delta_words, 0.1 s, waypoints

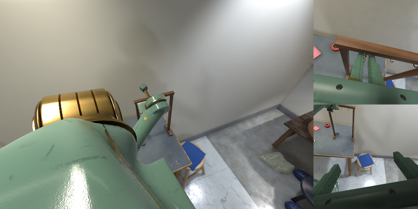R 353 245 34, -20 55 81, 82 -36 44, 110. L -55 463 504, -28 63 72, 93 -1 37, 11. Camera 788, 0 68 74, 100 0 0

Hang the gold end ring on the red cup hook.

R right 0 L left 1 down 4 away 2 tipaway 0 close 2
